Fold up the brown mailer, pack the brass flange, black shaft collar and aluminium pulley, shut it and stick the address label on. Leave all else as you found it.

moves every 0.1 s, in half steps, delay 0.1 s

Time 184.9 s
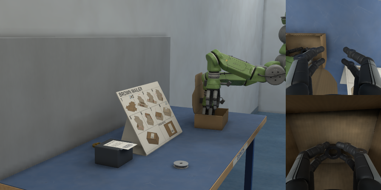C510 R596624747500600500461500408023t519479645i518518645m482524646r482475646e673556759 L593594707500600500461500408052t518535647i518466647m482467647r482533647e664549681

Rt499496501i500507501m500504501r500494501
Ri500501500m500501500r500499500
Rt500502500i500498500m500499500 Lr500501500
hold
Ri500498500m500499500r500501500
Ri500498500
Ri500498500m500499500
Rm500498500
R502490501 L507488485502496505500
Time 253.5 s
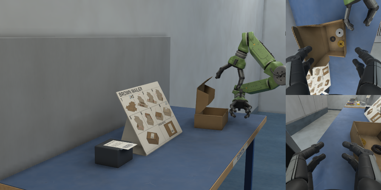C510 R642613748478538410402496522047t519468646i518532647m482531647r482470646e709557760 L620563740463592515580539454113t518564646i518436647m482437647r482564647e674548674

R497500497 L428472557506488501500e453476564
L416504554499496488500
L422536546494500480500
L444560527490500474500
R501498498 L466570513491502472500
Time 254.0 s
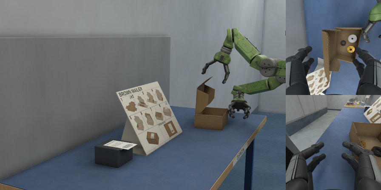C510 R640614747478538410403496522047t519468646i518532647m482531647r482470646e709557759 L602561755467594512587535465113t518564646i518436647m482437647r482564647e661540691

L480570504492502474500
L502554496495502482500
L529528485498500490500
L551512475500500496500
L563510472499502497500
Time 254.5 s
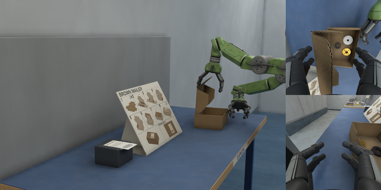C510 R640614747478538410403496522047t519468646i518532647m482531647r482470646e709557759 L600577756486599505592515463113t518564646i518436647m482437647r482564647e654538695

L566518471497500497500
L568526472497500492500i500501500e534522469
L566532471495500487500i500502500e528524473
L561538473493500486500i500503500
L552542478493500486500
